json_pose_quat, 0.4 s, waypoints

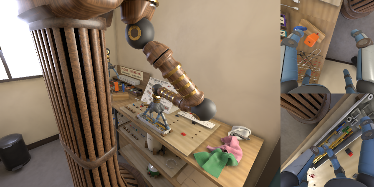R 399 -148 59, -1 2 -100, 98 -20 -1, 0, tips 0 -7 179, 132 0 168, 0 10 180, -135 0 167. L 498 553 291, 0 0 -100, -67 -75 0, 195, tips 0 110 179, 110 0 179, 0 -110 179, -110 0 179. Camera -393 -626 677, 72 58 -37, 63 -78 0
{"right": {"position": [0.399, -0.148, 0.059], "rotation": [0.008, -0.775, -0.632, -0.002], "gripper": 0.000, "thumb": [0.000, -0.007, 0.179], "index": [0.132, 0.000, 0.168], "middle": [0.000, 0.010, 0.180], "ring": [-0.135, 0.000, 0.167]}, "left": {"position": [0.498, 0.553, 0.291], "rotation": [0.000, -0.934, 0.357, -0.001], "gripper": 0.195, "thumb": [0.000, 0.110, 0.179], "index": [0.110, 0.000, 0.179], "middle": [0.000, -0.110, 0.179], "ring": [-0.110, 0.000, 0.179]}}

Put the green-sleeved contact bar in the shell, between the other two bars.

{"right": {"position": [0.399, -0.148, 0.057], "thumb": [0.000, -0.003, 0.177], "index": [0.131, 0.000, 0.168], "middle": [0.000, 0.004, 0.176], "ring": [-0.134, 0.000, 0.167]}, "left": {"position": [0.498, 0.554, 0.291]}}
